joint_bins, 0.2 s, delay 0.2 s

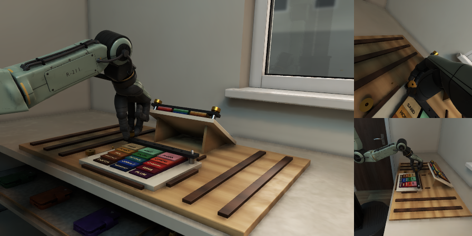R joints 25 4 107 16 -78 -24, 564 -149 72, 0 1 -100, 100 1 0, 17, tips 19 38 148, 30 74 149, 8 74 149, -13 51 68. Torso joints 700. Camera -167 -533 277, 93 31 -20, 32 -95 3

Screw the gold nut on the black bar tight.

113 127 129 90 127 188 5 128 130 127 127 127 128 128 127 127 128 128 128 128
